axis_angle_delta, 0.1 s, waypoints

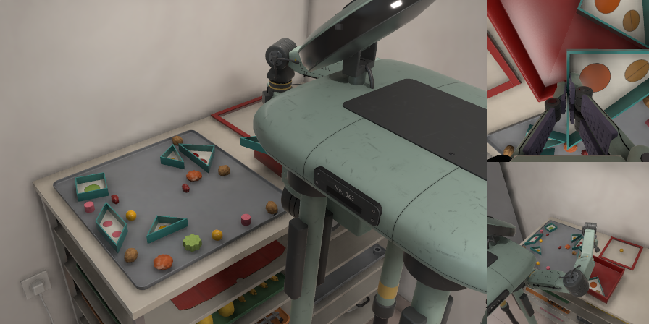R 610 -216 113, 1 0 -100, -93 38 -1, 3. Base. Camera -371 615 868, 68 -49 -55, -59 -81 -1

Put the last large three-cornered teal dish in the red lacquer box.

position: -1.3 -5.2 -1.5; rotation: -0.01 0.00 -1.00 21.7; gripper: 0.0
base: 0.0 0.0 0.0
